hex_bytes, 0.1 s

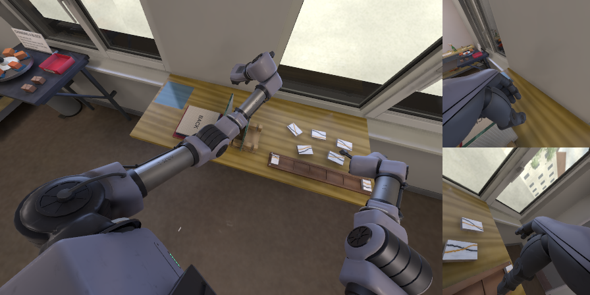R 652 647 213, 36 93 -1, 85 -32 41, 96, tips 15 -12 123, 26 105 124, 5 106 125, -16 106 122, -40 102 103. L 105 514 604, 20 92 33, 81 3 -58, 28, tips 15 -25 125, 22 -69 125, 5 -69 126, -11 -40 66, -27 -38 59. Base. Camera 797, 0 91 42, 100 0 0

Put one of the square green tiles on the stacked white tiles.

80080080080080080000080080080080080080080080080080080080080080080080580582E7EF8007DCB4E800800800800800800800800800800800800800800800800800800
